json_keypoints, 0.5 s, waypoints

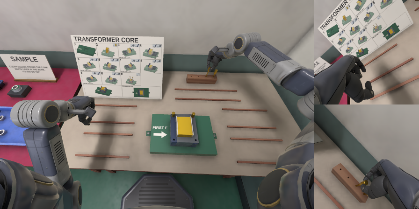R 685 -289 111, 0 3 -100, 98 22 0, 2, tips 15 34 124, 16 57 125, 7 44 64, -10 41 57, -21 41 52. L 382 269 114, 0 1 -100, -100 0 0, 16, tips 17 -25 106, 17 -69 107, 6 -43 74, -10 -40 66, -21 -39 60. Base. Head 0 55. Camera 106 -1 592, 57 0 -82, 0 -100 0
{"right": {"points": [685.5, -292.3, 230.6, 674.5, -291.5, 110.6, 695.9, -286.7, 110.7], "thumb": [15.2, 33.9, 123.9], "index": [15.8, 57.4, 125.4], "middle": [6.6, 44.3, 63.6], "ring": [-10.0, 40.9, 57.2], "little": [-21.4, 40.6, 51.6]}, "left": {"points": [381.6, 268.3, 233.8, 364.2, 268.9, 113.7, 400.0, 269.0, 113.9], "thumb": [17.1, -25.3, 106.5], "index": [17.0, -69.1, 107.4], "middle": [6.3, -43.1, 74.2], "ring": [-10.1, -40.0, 66.0], "little": [-21.1, -39.2, 59.5]}, "base": [0.0, 0.0, 0.000], "head": [-0.001, 0.961]}

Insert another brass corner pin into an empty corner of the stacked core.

{"right": {"points": [686.6, -292.0, 260.8, 675.4, -291.1, 140.9, 694.9, -286.7, 140.8], "thumb": [16.1, 47.6, 120.1], "index": [17.7, 43.7, 120.4], "middle": [6.6, 45.3, 62.4], "ring": [-10.3, 43.4, 55.6], "little": [-21.3, 41.3, 50.8]}, "left": {"points": [381.4, 268.2, 233.8, 363.9, 268.9, 113.7, 400.2, 269.0, 113.9], "thumb": [17.1, -25.2, 106.5], "index": [16.9, -69.0, 107.3], "middle": [6.3, -43.1, 74.3], "ring": [-10.2, -40.2, 65.6], "little": [-20.7, -39.2, 59.6]}, "base": [-0.1, -0.2, 0.000]}
